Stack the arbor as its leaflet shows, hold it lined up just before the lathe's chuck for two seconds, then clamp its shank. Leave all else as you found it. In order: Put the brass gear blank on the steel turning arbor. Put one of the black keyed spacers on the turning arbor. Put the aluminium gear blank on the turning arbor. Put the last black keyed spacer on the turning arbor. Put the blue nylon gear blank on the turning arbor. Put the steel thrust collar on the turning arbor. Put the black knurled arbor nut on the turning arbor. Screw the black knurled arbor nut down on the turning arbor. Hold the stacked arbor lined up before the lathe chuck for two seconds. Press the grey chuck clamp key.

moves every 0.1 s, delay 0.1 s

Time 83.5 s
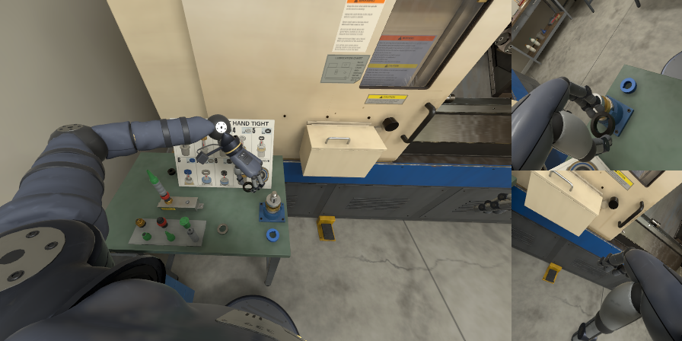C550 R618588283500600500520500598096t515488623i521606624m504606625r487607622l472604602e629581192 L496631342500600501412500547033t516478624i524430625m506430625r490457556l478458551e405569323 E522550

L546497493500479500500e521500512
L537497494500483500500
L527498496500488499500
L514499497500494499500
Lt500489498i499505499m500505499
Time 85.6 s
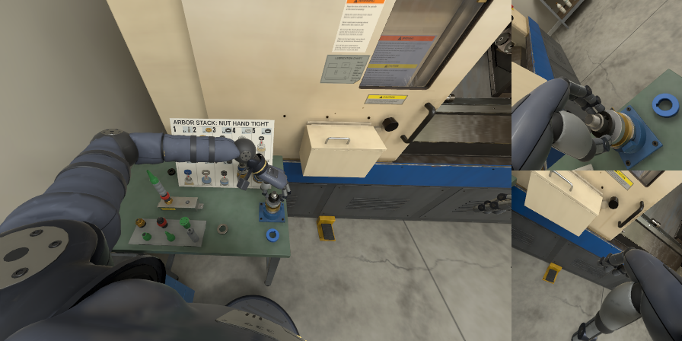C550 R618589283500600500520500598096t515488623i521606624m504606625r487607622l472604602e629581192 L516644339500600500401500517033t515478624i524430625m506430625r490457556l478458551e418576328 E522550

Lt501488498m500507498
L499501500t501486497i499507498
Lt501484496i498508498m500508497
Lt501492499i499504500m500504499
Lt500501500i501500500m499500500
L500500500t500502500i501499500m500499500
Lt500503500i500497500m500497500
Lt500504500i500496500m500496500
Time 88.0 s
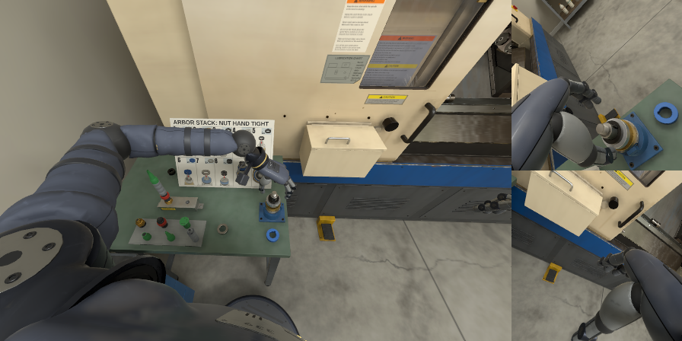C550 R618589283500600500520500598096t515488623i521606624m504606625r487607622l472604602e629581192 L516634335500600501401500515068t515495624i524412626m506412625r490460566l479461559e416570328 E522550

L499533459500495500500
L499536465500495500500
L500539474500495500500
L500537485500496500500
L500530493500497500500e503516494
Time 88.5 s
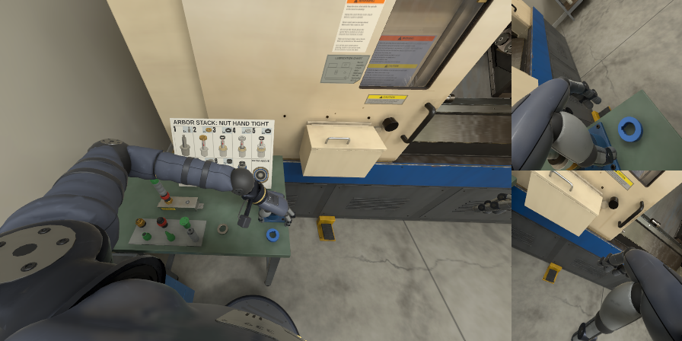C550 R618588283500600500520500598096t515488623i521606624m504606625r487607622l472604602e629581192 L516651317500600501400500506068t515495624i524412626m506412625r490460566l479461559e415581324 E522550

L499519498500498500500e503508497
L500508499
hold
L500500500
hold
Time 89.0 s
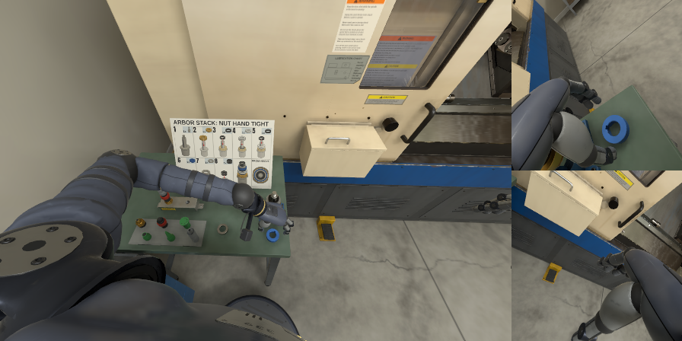C550 R618589283500600500520500598096t515488623i521606624m504606625r487607622l472604602e629581192 L516660315500600500400500503068t515495624i524412626m506412625r490460566l479461559e416586322 E522550

L499506500t500497500m500501500
L499516500t500491500i500503500m500504500r500500499l500499499
L499521500t500497500i500501500m500501500r500500501l500499500
L500519500t500492500i500504500m500505500r500500499l500500499
L500515500500500499500t500504500i500500499m500499500r500500501l500500501
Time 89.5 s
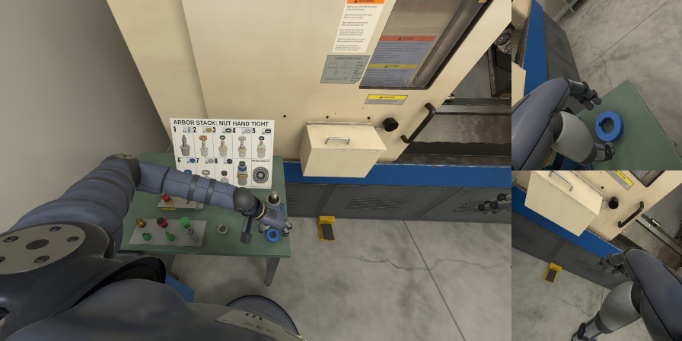C550 R618589283500600500520500598096t515488623i521606624m504606625r487607622l472604602e629581192 L515667315499600500400499503060t515489624i524414626m506414625r490460566l479461559e417589321 E522550

L500513500t500504500m500499500
L499510500i500499500
L500505500
hold
hold
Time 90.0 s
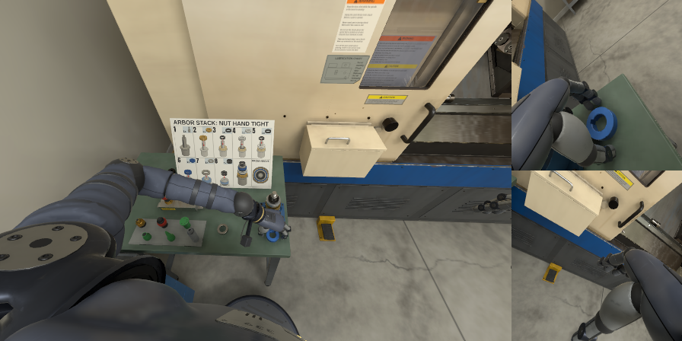C550 R618589283500600500520500598096t515488623i521606624m504606625r487607622l472604602e629581192 L515672315500600500400500503063t515492624i524414625m506414625r490460566l479461560e418592320 E522550

Lt500495500i500504500m500504500
Li500505500m500505500
Lt500495500i500505500m500505500
Lt500495500i500505500m500505500
Li500505500m500505500
Lt500496500i500505500m500505500
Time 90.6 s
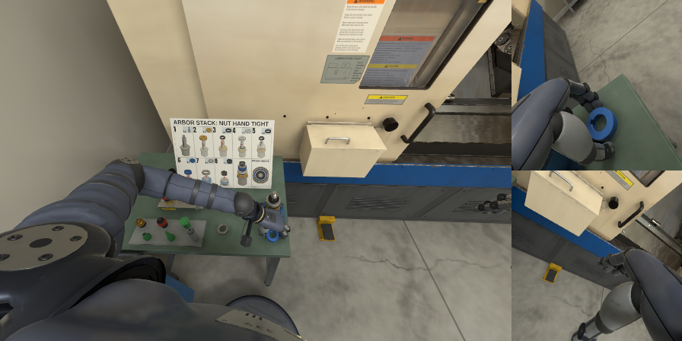C550 R618589283500600500520500598096t515488623i521606624m504606625r487607622l472604602e629581192 L515672315500600500400500503051t515487624i524421625m506421625r490460566l479461560e418592320 E522550

Lt500496500i500505500m500505500
Lt500496500i500505500m500505500
Lt500495500i500505500m500505500
Lt500500499i500499500m500505500
Lt500496499i500502499m500501499
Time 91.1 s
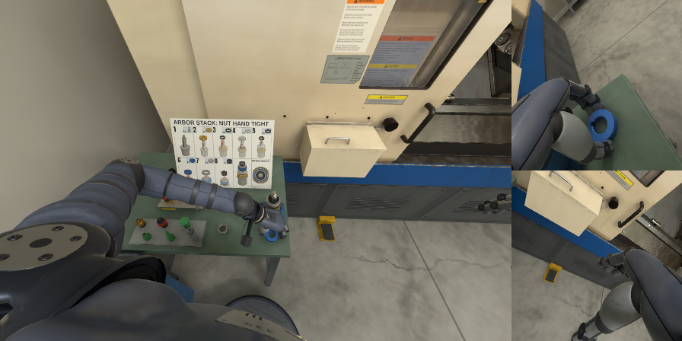C550 R618589283500600500520500598096t515488623i521606624m504606625r487607622l472604602e629581192 L515672315500600500400500503043t515485625i524427626m506428626r490460566l479461560e418592320 E522550

Lt501488499i499505499m500503499r500500498l500500498
Lt501481498i499508499m500506498r500500497l501500497
Li499509499m500507498r500500497
Lt501482497i499511498m500509497r500500497l501499497
Lr500500497
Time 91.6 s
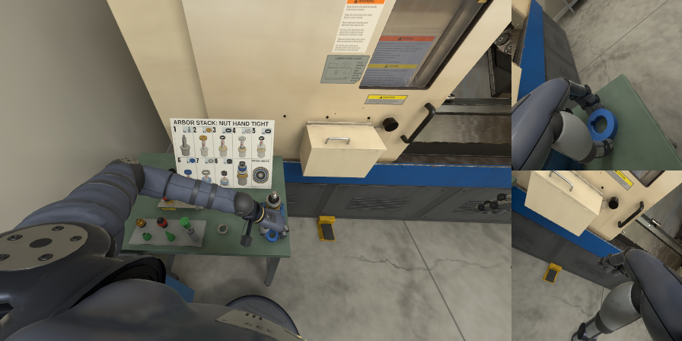C550 R618589283500600500520500598096t515488623i521606624m504606625r487607622l472604602e629581192 L515672315500600500400500503041t515483624i524427626m506428625r490460563l479461557e418592320 E522550

Lr500500497l500500498
Lt501482497r500500497l500500498
hold
L500499500r500499497l500499498
L500488500500501500500
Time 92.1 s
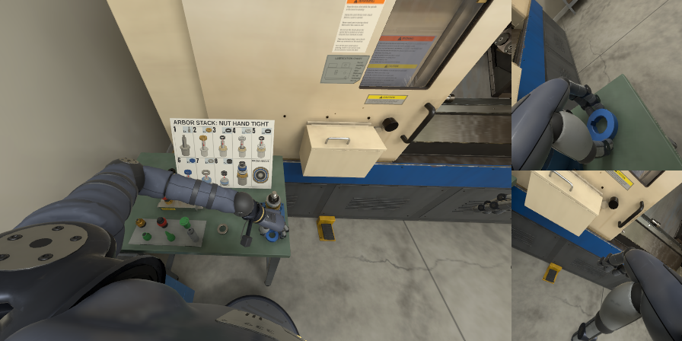C550 R618589283500600500520500598096t515488623i521606624m504606625r487607622l472604602e629581192 L515672315500600500400500503040t515483624i524428626m506428625r490460559l479460553e418592320 E522550

L500477500500503500500
L500472501500513500500r499499499l500499499
L499472500500523500500
L500473500500528500500
L501474500500529500500r500498499l500500499
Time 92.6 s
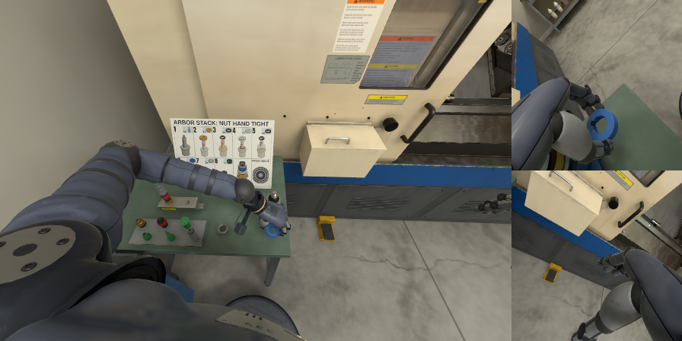C550 R618589283500600500520500598096t515488623i521606624m504606625r487607622l472604602e629581192 L515659315500600501403500525040t515483624i524428626m506428625r490459557l478458552e419582326 E522550

L501474500500529500500
L500473500499529500500
L500474499499530501500
L500474500500530501500
L501474500500529500500
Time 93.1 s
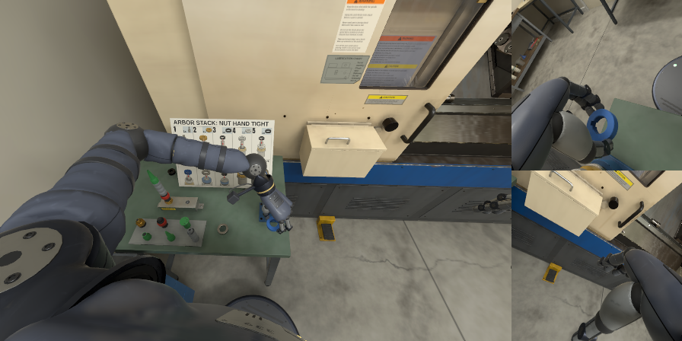C550 R618589283500600500520500598096t515488623i521606624m504606625r487607622l472604602e629581192 L515646315500600501430500572040t515483624i524428626m506428625r490457556l478458551e425573331 E522550

L501474500500529500500e521490508
L500474500500529501500e524486509
L500475500500529501500e525486508
L500477501500529501500
L500479503500529501500
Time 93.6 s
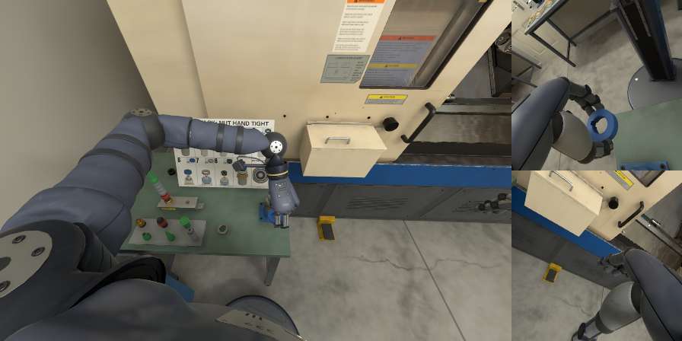C550 R618588283500600500520500598096t515488623i521606624m504606625r487607622l472604602e629581192 L515631315501600501478499597040t515483624i524428626m506428625r490457556l478458551e436567335 E522550

L500485508500528501500
L500491513500528500500
L500498518500529500500e528493502
L500503522500529501500
L500506524500529501500
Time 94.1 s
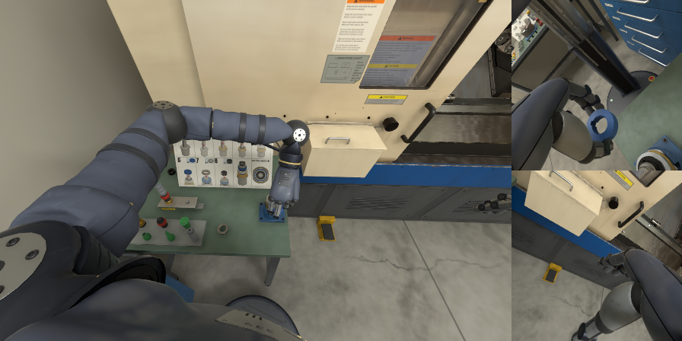C550 R618588283500600500520500598096t515488623i521606624m504606625r487607622l472604602e629581192 L515626321501600500531500595040t515483624i524428626m506428625r490457556l478458551e449563337 E522550

L501506525501529500500
L500506525501529500500t502482497m500508498
L500506524501528500500e522491498
L500506522501526500500e522484499
L500505519501522500500e517488499
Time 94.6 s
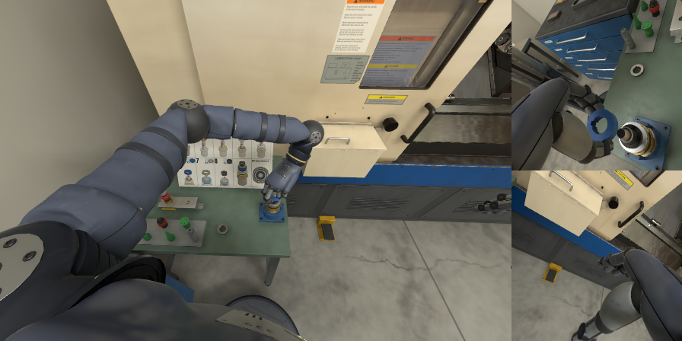C550 R618589283500600500520500598096t515488623i521606624m504606625r487607622l472604602e629582192 L515630334500600500575500567040t515483624i524428626m506428625r490457556l478458551e462562336 E522550

L500502512501513500500
L500500504
hold
hold
hold
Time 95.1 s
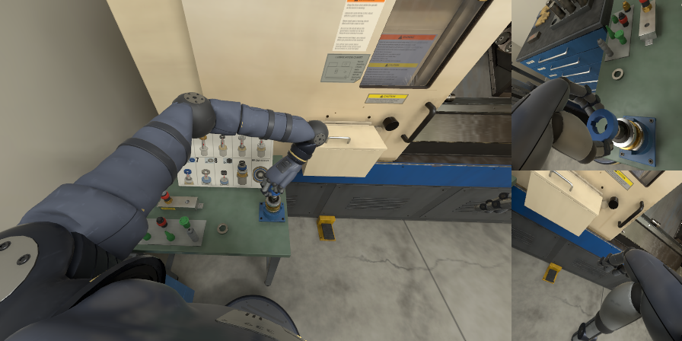C550 R618588283500600500520500598096t515488623i521606624m504606625r487607622l472604602e629581192 L515629339500600500584500554040t515483624i524428626m506428625r490457556l478458551e466558336 E522550

hold
L501509500
L501517500
L500517500
L500514500
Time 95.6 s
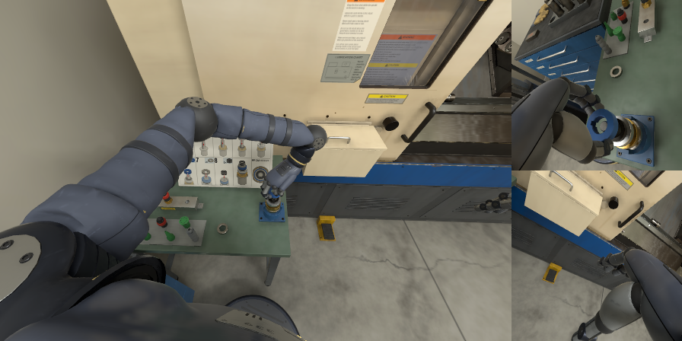C550 R618588283500600500520500598096t515488623i521606624m504606625r487607622l472604602e629581192 L516634339500600500584500554040t515483624i524428626m506428625r490457556l478458551e467560336 E522550

L500513500
L500512500
L500511500
L500510500
L500506500
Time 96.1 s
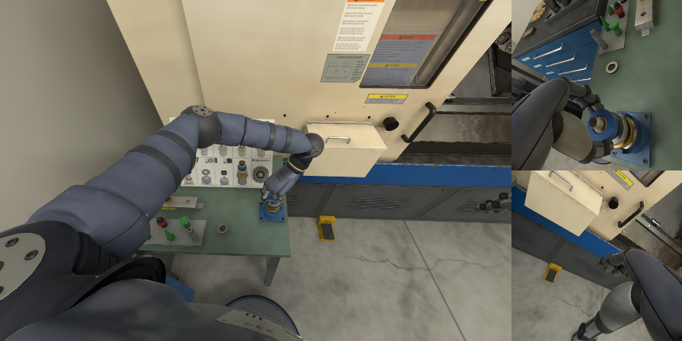C550 R618588283500600500520500598096t515488623i521606624m504606625r487607622l472604602e629581192 L516641339500600500584500554040t515483624i524428626m506428625r490457556l478458551e468564335 E522550

hold
L499501500
hold
Lt502486498i499508499m499506499
Lt501495500i500503500m500502500
L500500500t500501500i500499500m500499500
Lt500502500i500498500m501498500
Lt500503500i500496500m500496500
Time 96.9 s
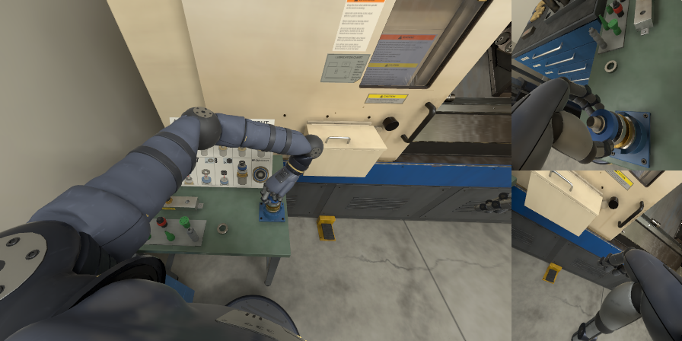C550 R618588283500600500520500598096t515488623i521606624m504606625r487607622l472604602e629581192 L516642339500600501584499554043t515485625i524427626m506427625r490457556l478458551e468565335 E522550

Lt500504500i500496500m500496500
Lt500508500i500489500m500489500r500502504l500502504
Lt500505500r500501503l500501503
Lr500502506l501502505
Lr500500504l501500503
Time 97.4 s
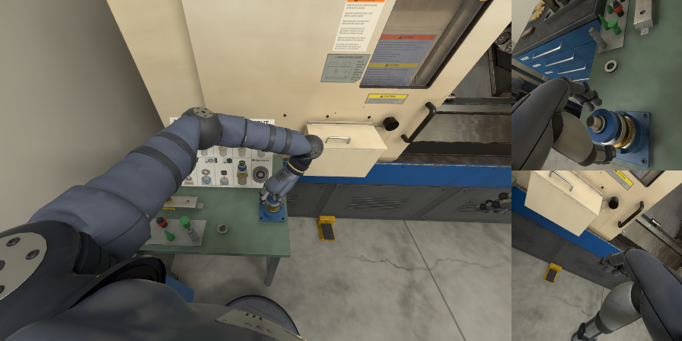C550 R618588283500600500520500598096t515488623i521606624m504606625r487607622l472604602e629581192 L516642339500600501584499554062t515492625i524415626m507416626r490458559l478460554e468565335 E522550

Lr500500504l500500503
Lr500500502l500500503
L500498500r500500502l500500502
L499488500r500500502e501490502
L498477499500499500500l501500501
